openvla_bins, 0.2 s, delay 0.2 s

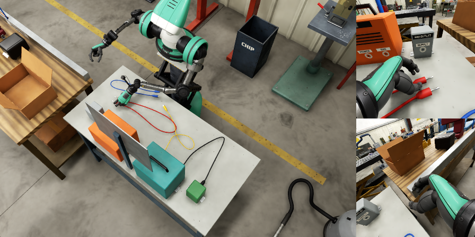R -609 -431 2245, -13 99 11, -99 -14 9, 32, tips 15 23 125, 24 70 125, 6 71 125, -10 40 66, -21 39 60. L -445 -125 2244, -50 27 82, 45 -73 52, 30, tips 15 -25 124, 24 -69 125, 6 -70 126, -10 -40 66, -21 -39 60. Base. Camera 1936, -1 -49 -87

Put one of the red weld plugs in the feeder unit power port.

128 128 128 128 128 128 85 128 128 128 128 128 128 128 128 128 128 128 128 128 128 128 129 130 134 128 128 128 79 128 128 128 128 128 128 128 128 128 128 128 128 128 128 128 128 128 128
